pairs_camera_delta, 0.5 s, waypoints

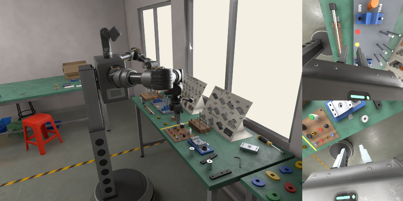R 161 125 1287, 7 93 36, 14 35 -93, 41. L 24 -55 2004, 7 93 37, 99 -11 9, 26. Base. Camera 810, -7 -93 -36

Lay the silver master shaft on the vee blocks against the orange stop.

R: position x=+4 y=+1 z=+2 rotation rx=-0.3 ry=-0.1 rz=+0.2 | L: position x=+4 y=+1 z=+2 rotation rx=-0.1 ry=-0.1 rz=+0.2 | base forward=-36 left=+0 turn_left=+0.0
